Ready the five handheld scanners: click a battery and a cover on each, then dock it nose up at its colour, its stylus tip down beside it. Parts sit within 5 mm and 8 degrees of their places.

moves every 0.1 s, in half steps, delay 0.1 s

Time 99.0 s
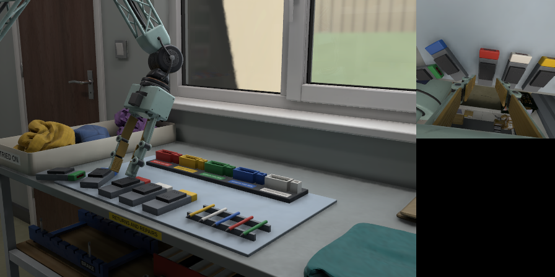C512 R439584557458578453575501434064e410420584

R500510498457498535500
R500510500457498535500
R500514500461500531500
R498514498471500523500
R498514498482498515500
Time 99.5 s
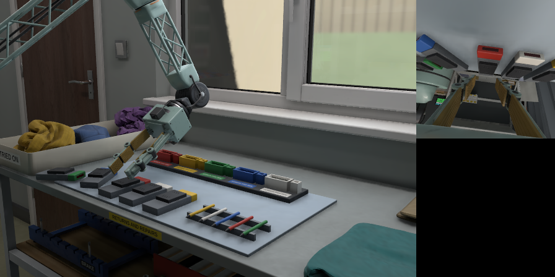C512 R439586557442547433575500434064e431447598

R498508500
hold
hold
hold
hold
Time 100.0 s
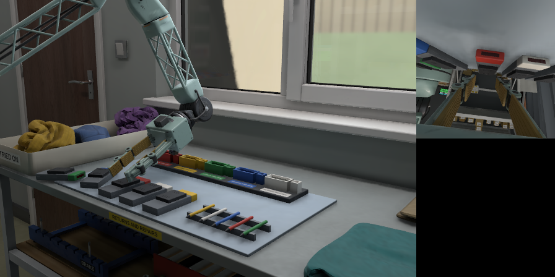C512 R439587557441541431576500435064e433450600

R500516502
R502530502500498500500
R502536502
R500532500
R500524500
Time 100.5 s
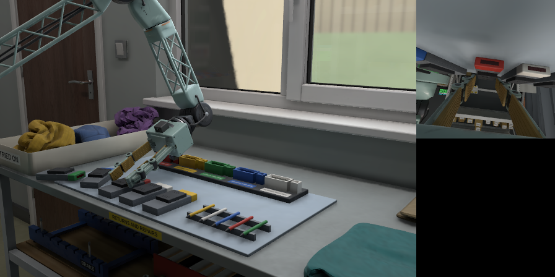C512 R439594557441540430577500436064e436455601

R500514500
R500504500
hold
hold
R500500500500500500480
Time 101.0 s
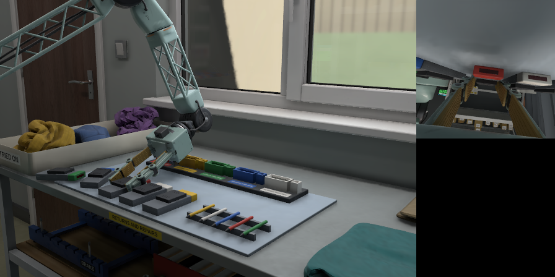C512 R439596557441541430577500436064e437456601

hold
hold
hold
hold
hold
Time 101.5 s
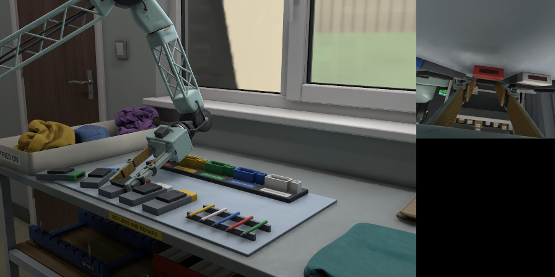C512 R439596557441541430577500436057e437457601

hold
hold
R500476500
R502454504498500498500
R507448524493508484500
R516456545485516468500
